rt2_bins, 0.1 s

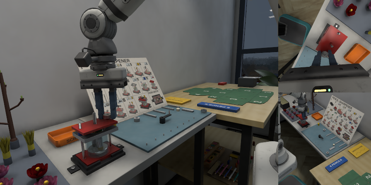R 501 167 110, -1 0 -100, 89 45 -1, 23. Camera 184 458 245, 57 -80 -19, -82 -58 -5

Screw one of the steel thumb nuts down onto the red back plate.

0 128 128 128 126 128 88 254
